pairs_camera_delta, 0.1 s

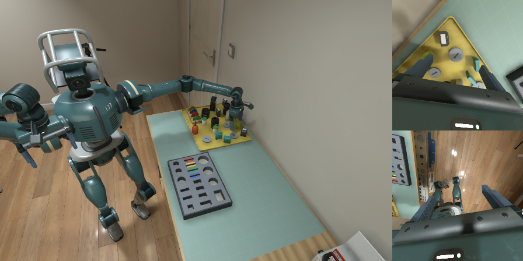R -450 75 701, -2 75 66, -73 44 -52, 110. L 249 -43 1371, 9 80 59, -56 53 -63, 110. Base. Camera 984, 2 -75 -66

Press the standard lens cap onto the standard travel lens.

R: position x=+0 y=+0 z=+0 | L: position x=-1 y=+34 z=+30 rotation rx=+0.4 ry=+0.2 rz=-0.2 grip=-39 | base forward=+0 left=+0 turn_left=+0.0
